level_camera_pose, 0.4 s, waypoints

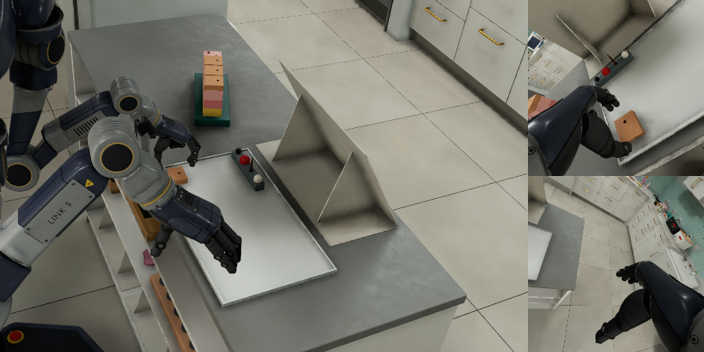R -35 790 778, 0 100 0, 100 0 0, 96, tips 15 -12 123, 21 106 124, 4 106 125, -13 107 122, -28 104 102. L -120 1092 1384, 0 100 0, -93 0 -38, 66, tips 15 -6 125, 24 -88 126, 7 -87 125, -10 -40 66, -21 -39 59. Base. Camera 1151, 6 63 78, 100 -9 0
R491697445500600500600500500096t500500500i500500500m500500500r500500500l500500500 L470773596500600500407500462066t500500500i500500500m500500500r500500500l500500500 B500500500

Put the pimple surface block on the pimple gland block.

R491697444 L470781596500600500408500461056t501493500i500508500m500506500r500500501
